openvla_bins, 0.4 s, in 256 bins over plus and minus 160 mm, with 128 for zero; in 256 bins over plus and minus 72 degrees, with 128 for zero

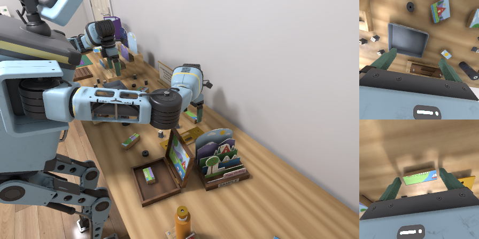R 57 -25 1008, 4 81 59, 56 47 -68, 100. L -342 -261 1138, 4 81 59, 54 48 -69, 110. Base. Camera 605, -4 -81 -59

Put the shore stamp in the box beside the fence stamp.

128 129 128 128 128 128 170 128 128 128 128 128 128 255 128 128 128
